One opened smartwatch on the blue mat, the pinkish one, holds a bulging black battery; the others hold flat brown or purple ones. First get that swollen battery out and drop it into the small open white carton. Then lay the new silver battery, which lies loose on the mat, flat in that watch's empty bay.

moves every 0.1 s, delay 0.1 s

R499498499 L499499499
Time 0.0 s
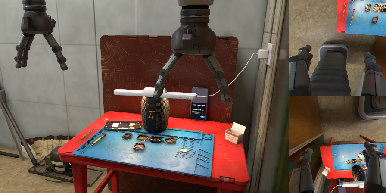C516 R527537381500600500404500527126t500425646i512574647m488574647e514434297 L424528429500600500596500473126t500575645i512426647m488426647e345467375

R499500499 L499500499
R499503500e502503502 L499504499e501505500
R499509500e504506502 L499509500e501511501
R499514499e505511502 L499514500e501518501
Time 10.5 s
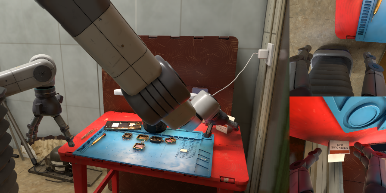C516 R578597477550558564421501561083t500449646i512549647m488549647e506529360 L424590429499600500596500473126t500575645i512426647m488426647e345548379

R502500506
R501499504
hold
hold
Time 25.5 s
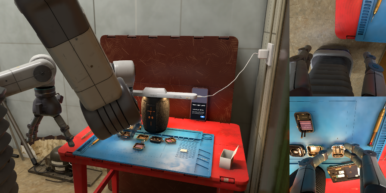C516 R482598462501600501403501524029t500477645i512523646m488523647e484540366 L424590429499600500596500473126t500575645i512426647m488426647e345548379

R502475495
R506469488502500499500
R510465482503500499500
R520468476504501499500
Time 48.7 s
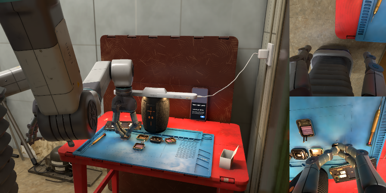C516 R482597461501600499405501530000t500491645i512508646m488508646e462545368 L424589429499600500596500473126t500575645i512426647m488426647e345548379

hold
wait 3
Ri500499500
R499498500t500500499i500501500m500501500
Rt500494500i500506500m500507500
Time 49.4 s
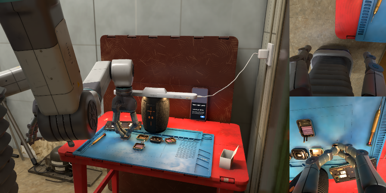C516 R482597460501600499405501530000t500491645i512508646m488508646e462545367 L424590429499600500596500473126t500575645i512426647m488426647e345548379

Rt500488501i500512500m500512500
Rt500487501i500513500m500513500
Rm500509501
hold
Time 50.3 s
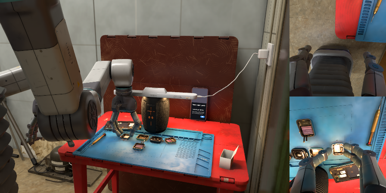C516 R482597461501600499405501530028t500477645i512522646m488522647e462545367 L424590429499600500596500473126t500575645i512426647m488426647e345548379

R500490499
R499486498
R499481497
R499483497
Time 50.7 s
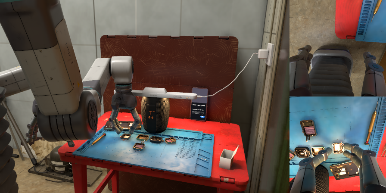C516 R482594460501600499405501530028t500477645i512522646m488522647e462545367 L424590429499600500596500473126t500575645i512426647m488426647e345548379

R499487499
R499492499
hold
hold
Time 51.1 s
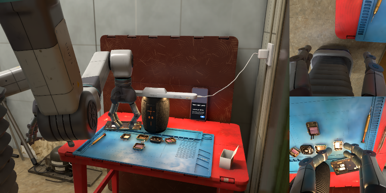C516 R481589460501600499405501530028t500477645i512522646m488522647e462545367 L424590429499600500596500473126t500575645i512426647m488426647e345548379

hold
hold
R499495497501502500500t500496500i500504500m500504499
R500491493502504499500t500491501i500510501m500510500
R503488487504508498500t500486500i500514500m500514500
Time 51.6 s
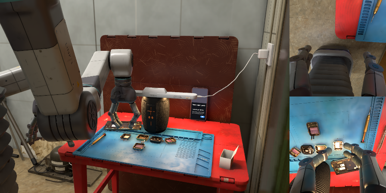C516 R481588459501600500405501531030t500476645i512523646m488523647e461545367 L424590429499600500596500473126t500575645i512426647m488426647e345548379

R508486482506512498500t500483500i500517500m500517500
R516486479508517496500t500482500i500518500m500518500
R524488478510521494500
R531491478510523493500
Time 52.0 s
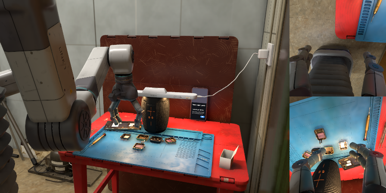C516 R485583453505600508412501547066t500458646i512541647m488541647e459548359 L424590429499600500596500473126t500575645i512426647m488426647e345548379

R535493478510523492500e492503476
R538496479510524490500e492502478
R538498480509524489500e493501481
R540499481508524488500e496501486
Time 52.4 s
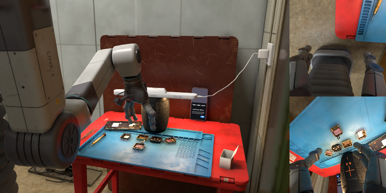C516 R500581444520596518432501574080t500451646i512548647m488548647e456549348 L424590429499600500596500473126t500575645i512426647m488426647e345548379

R541500482507524488500
R542501482506524487500
R541501482505524486500
R542502481504524485500
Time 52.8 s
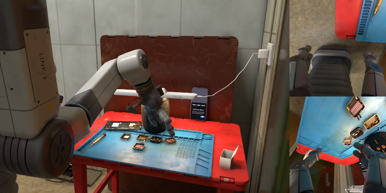C516 R518581437542589517462501592080t500451646i512548647m488548647e455549343 L424590429499600500596500473126t500575645i512426647m488426647e345548379

R543502481503524485500
R542503481502523486500
R540503482501521487500
R537503483500519488500
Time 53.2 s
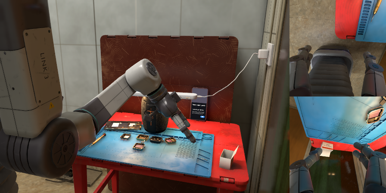C516 R537583429563578503495501600080t500451646i512548647m488548647e456549344 L424590429499600500596500473126t500575645i512426647m488426647e345548379

R532503485499516490500
R526503487499513492500
R521503488499510493500
R513502492499506496500
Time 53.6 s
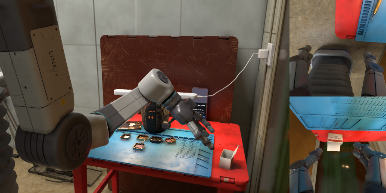C516 R551585422572568485520500598080t500451646i512548647m488548647e461549349 L424590429499600500596500473126t500575645i512426647m488426647e345548379

R507500495499504498500
R504499498
R502499499500501499500
hold
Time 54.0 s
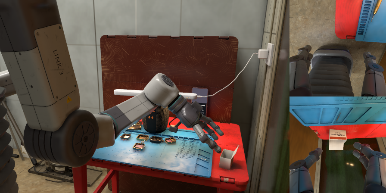C516 R555586420573565480526500596080t500451646i512548647m488548647e464548351 L424590429499600500596500473126t500575645i512426647m488426647e345548379

hold
hold
R500500499
R502504498
R506510497
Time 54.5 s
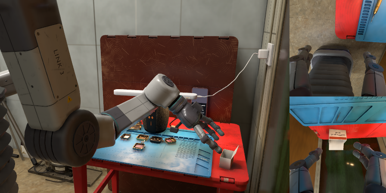C516 R556586420574565480527500596080t500451646i512548647m488548647e464548351 L424590429499600500596500473126t500575645i512426647m488426647e345548379

R509514497500499500500
R509516497
R508516497
R506513497
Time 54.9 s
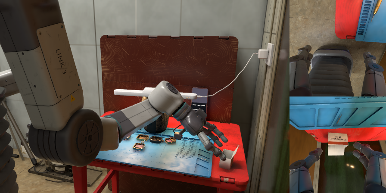C516 R559592419574565480526500597080t500451646i512548647m488548647e466548351 L424590429499600500596500473126t500575645i512426647m488426647e345548379

R504509498
R502506498
R501503499
R500501499
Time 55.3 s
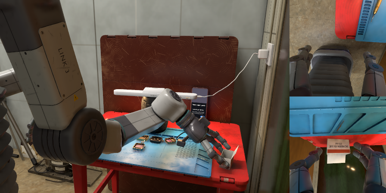C516 R562597418574565480526500597080t500451646i512548647m488548647e467548351 L424590429499600500596500473126t500575645i512426647m488426647e345548379

hold
hold
hold
Rt500506500i500495500m500495500
hold
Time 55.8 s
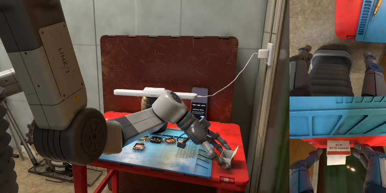C516 R562598418574565480526500597080t500451646i512548647m488548647e468548351 L424590429499600500596500473126t500575645i512426647m488426647e345548379

Ri500495500m500495500
Ri500495500m500495500
Rt500504500i500495500m500495500
Ri500495500m500495500
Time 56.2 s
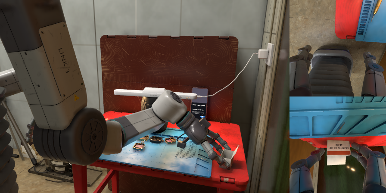C516 R562598418574565480526500597068t500457646i512541647m488541647e467548351 L424590429499600500596500473126t500575645i512426647m488426647e345548379

Rt500504500i500495500m500495500
Rt500505500i500495500m500495500
Rt500505500i500495500m500495500
Rt500505500i500495500m500495500
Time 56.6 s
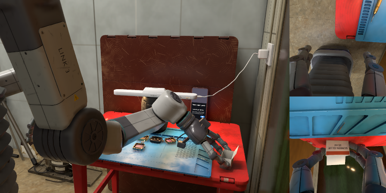C516 R562598418574565480526500597057t500462646i512536647m488536647e467548351 L424590429499600500596500473126t500575645i512426647m488426647e345548379

Rt500500499i500500499m500495500
Rm500495500
Rt500503500i500498500m500499500
Rt500506499i500497500
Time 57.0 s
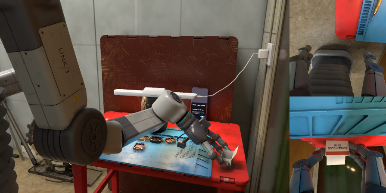C516 R562598418574565480526500597055t500461645i512536646m488532647e467548351 L424590429499600500596500473126t500575645i512426647m488426647e345548379

hold
Rm500498500
Rt500504500m500497499
Rt500503500i500496500
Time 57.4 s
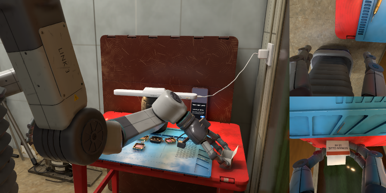C516 R562598418574565480526500597054t500464645i512536647m488533647e467548351 L424590429499600500596500473126t500575645i512426647m488426647e345548379

hold
hold
R500497500
R500496500
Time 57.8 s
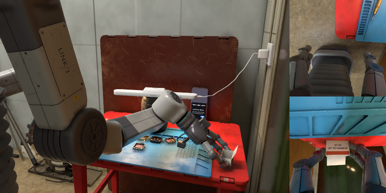C516 R562598418574565480526500597054t500463645i512535647m488532646e467548351 L424590429499600500596500473126t500575645i512426647m488426647e345548379

R499494500
R499492500499499499500
R499490500499497499500
R501489503500493500500
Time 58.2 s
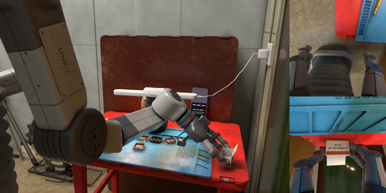C516 R562596418574564480525501597054t500463645i512535647m488532646e467548351 L424590429499600500596500473126t500575645i512426647m488426647e345548379

R503488507501489500500
R506488512500483500500
R508491517500478500500
R511494521500474500500
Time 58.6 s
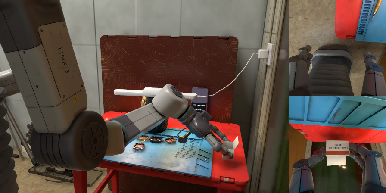C516 R564592423576564495506501600054t500463645i512535647m488532646e469548346 L424590429499600500596500473126t500575645i512426647m488426647e345548379

R512496524500473500500
R513497527500472500500
R513498529501471500500
R513499532501472500500
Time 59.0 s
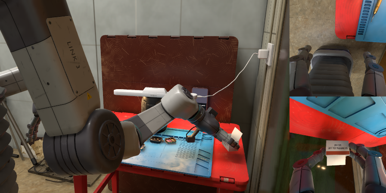C516 R569591434573564524467501594054t500463645i512535647m488532646e477546339 L424590429499600500596500473126t500575645i512426647m488426647e345548379

R514499537500473500500
R515500541500475500500
R514502542501479501500
R511502539501486501500
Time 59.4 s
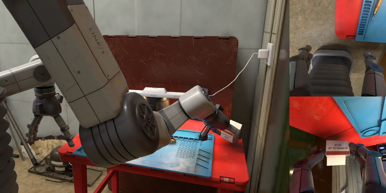C516 R575593453557564551433501574054t500463645i512535647m488532646e494539342 L424590429499600500596500473126t500575645i512426647m488426647e345548379

R509502535500493500500
R507504529500497500500
R506505522
R505504514
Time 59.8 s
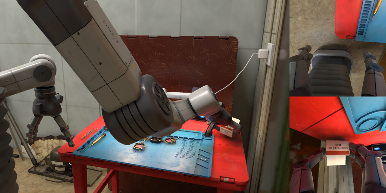C516 R579595465554564555428501569054t500463645i512535647m488532646e498536352 L424590429499600500596500473126t500575645i512426647m488426647e345548379

R503503508
R501502503
R500501501
R499501499
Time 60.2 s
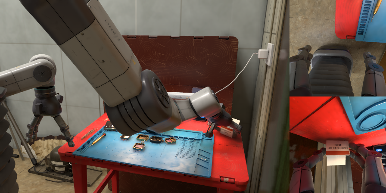C516 R580597468553564555428501569054t500463645i512535647m488532646e498535358 L424590429499600500596500473126t500575645i512426647m488426647e345548379

R499500499
hold
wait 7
Rt500502500i500498500m500499500
R500498499t500499500i500499500m500499500
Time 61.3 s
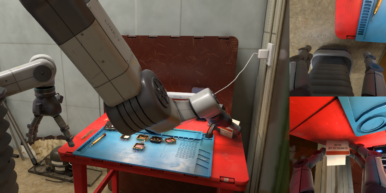C516 R580598468553564555428501569054t500463646i512535647m488532646e498535359 L424590429499600500596500473126t500575645i512426647m488426647e345548379

Ri500501500m500501500
Rt500498500i500502500m500502500
R499497499t500498500i500503500m500503500
Rt500497500i500504500m500504500
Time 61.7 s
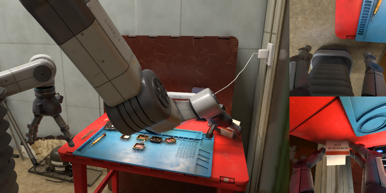C516 R580598468553564555428501569057t500461646i512536647m488534646e498535359 L424590429499600500596500473126t500575645i512426647m488426647e345548379

Rt500492500i500508500m500511500
Rt500489500i500511500m500514500
Rt500492500
hold
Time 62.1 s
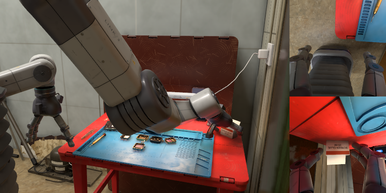C516 R580598468553564555428501569076t500452646i512545647m488545647e498535359 L424590429499600500596500473126t500575645i512426647m488426647e345548379

hold
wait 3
R498497498
R495495495
R490493489
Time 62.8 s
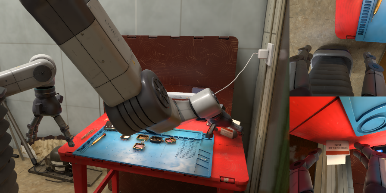C516 R580598468553564555428501569081t500450646i512548647m488549646e498535359 L424590429499600500596500473126t500575645i512426647m488426647e345548379

R483489482
R478485474
R475480468
R474478463
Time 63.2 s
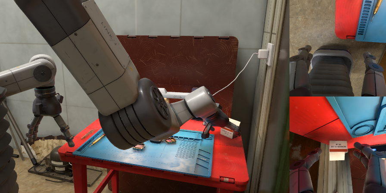C516 R574594461554564555428501569081t500450646i512548647m488549646e497537347 L424590429499600500596500473126t500575645i512426647m488426647e345548379

R477477460e493499453
R482479461e493497457
R486482464e494495462
R489485470
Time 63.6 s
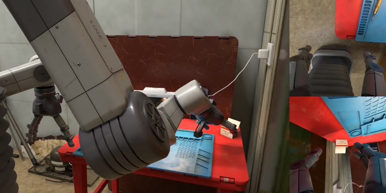C516 R565586445553564555428501569081t500450646i512548647m488549646e494537327 L424589429499600500596500473126t500575645i512426647m488426647e345548379

R492487476
R494490482
R496493489
R497496494
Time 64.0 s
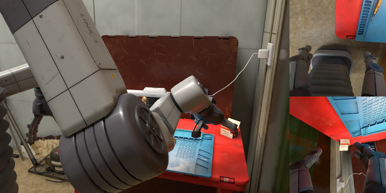C516 R561581434553564555428501569081t500450646i512548647m488549646e492535315 L424590429499600500596500473126t500575645i512426647m488426647e345548379

hold
R499498499
hold
hold
